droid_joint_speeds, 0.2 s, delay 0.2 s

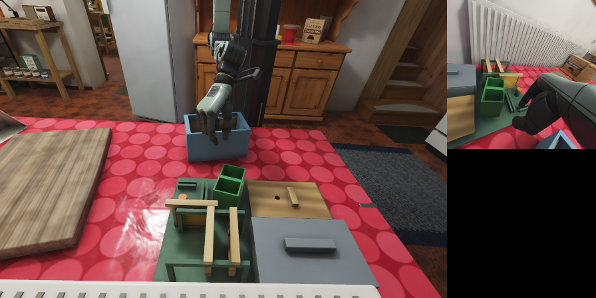R joints -67 -4 105 -22 -66 57, 318 439 174, -5 27 -96, 95 30 4, 12, tips 19 34 149, 20 78 150, 8 52 89, -14 48 80. Torso joints 804. Base. Camera 600 904 539, -43 -67 -60, -86 50 5

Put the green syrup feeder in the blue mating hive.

[0.18, 0.61, -0.71, 0.69, 0.09, -1.14, 0.90, 0.000, 0.000, 0.000, 0.000, 0.000, 0.000, 0.000, 0.000, 0.000, 0.000, 0.000, 0.000, 0.000, 0.000, 0.000, 0.00]
